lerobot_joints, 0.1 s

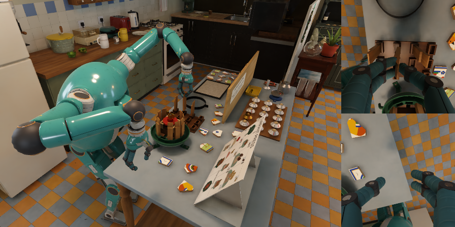R joints 92 105 -60 123 -71 91 -16, 375 -356 185, 1 0 -100, -52 -86 0, 45, tips 0 -32 145, 12 31 147, -12 31 147. L joints 142 81 -123 115 -67 70 32, 439 264 154, 0 0 -100, 95 -30 0, 0, tips 0 8 145, 12 -10 146, -12 -10 146. Torso joints 436. Base. Camera 622 -883 803, -19 80 -57, 97 24 1
{"right_j1.pos": 92.2, "right_j2.pos": 104.6, "right_j3.pos": -60.2, "right_j4.pos": 123.1, "right_j5.pos": -71.1, "right_j6.pos": 90.8, "right_j7.pos": -15.8, "right_grip.pos": 36, "right_thumb_x.pos": 0.0, "right_thumb_y.pos": -31.7, "right_thumb_z.pos": 145.4, "right_index_x.pos": 11.5, "right_index_y.pos": 30.7, "right_index_z.pos": 146.8, "right_middle_x.pos": -11.5, "right_middle_y.pos": 30.8, "right_middle_z.pos": 146.9, "left_j1.pos": 142.3, "left_j2.pos": 80.8, "left_j3.pos": -122.8, "left_j4.pos": 115.2, "left_j5.pos": -67.0, "left_j6.pos": 69.8, "left_j7.pos": 32.2, "left_grip.pos": 0, "left_thumb_x.pos": 0.0, "left_thumb_y.pos": 7.8, "left_thumb_z.pos": 145.0, "left_index_x.pos": 11.5, "left_index_y.pos": -9.7, "left_index_z.pos": 146.4, "left_middle_x.pos": -11.5, "left_middle_y.pos": -10.0, "left_middle_z.pos": 146.1, "t1.pos": 436.3, "forward.pos": 0.0, "left.pos": 0.0, "turn_left.pos": 0.0}

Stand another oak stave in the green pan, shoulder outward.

{"right_j1.pos": 92.1, "right_j2.pos": 104.6, "right_j3.pos": -60.3, "right_j4.pos": 123.0, "right_j5.pos": -71.2, "right_j6.pos": 90.7, "right_j7.pos": -15.9, "right_grip.pos": 36, "right_thumb_x.pos": 0.0, "right_thumb_y.pos": -31.0, "right_thumb_z.pos": 144.9, "right_index_x.pos": 11.5, "right_index_y.pos": 30.6, "right_index_z.pos": 146.9, "right_middle_x.pos": -11.5, "right_middle_y.pos": 30.7, "right_middle_z.pos": 147.0, "left_j1.pos": 144.0, "left_j2.pos": 78.1, "left_j3.pos": -119.4, "left_j4.pos": 115.3, "left_j5.pos": -64.2, "left_j6.pos": 72.7, "left_j7.pos": 28.6, "left_grip.pos": 0, "left_thumb_x.pos": 0.0, "left_thumb_y.pos": -15.3, "left_thumb_z.pos": 130.6, "left_index_x.pos": 11.5, "left_index_y.pos": 9.3, "left_index_z.pos": 136.4, "left_middle_x.pos": -11.5, "left_middle_y.pos": 9.0, "left_middle_z.pos": 137.1, "t1.pos": 436.3, "forward.pos": -0.1, "left.pos": -0.2, "turn_left.pos": 0.0}
